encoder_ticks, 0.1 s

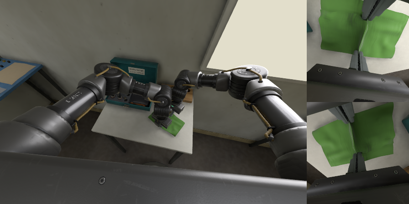R joints 78 10 -109 79 -64 1 15, 496 -80 28, -13 10 -99, 60 80 0, 2. L joints 75 -3 -109 91 -71 -19 147, 415 -19 27, 5 -4 -100, -60 -80 0, 3. Torso joints 828. Base. Head 5 55. Camera 123 6 693, 57 5 -82, 9 -100 0
2935,2167,807,2947,1317,2064,2224,2,2899,2014,813,3088,1245,1837,3723,3,828,0,0,2048,2104,2673

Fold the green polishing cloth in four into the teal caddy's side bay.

2950,2171,818,2962,1299,2076,2240,0,2916,2018,826,3108,1226,1849,3738,0,828,0,0,2048,2105,2673
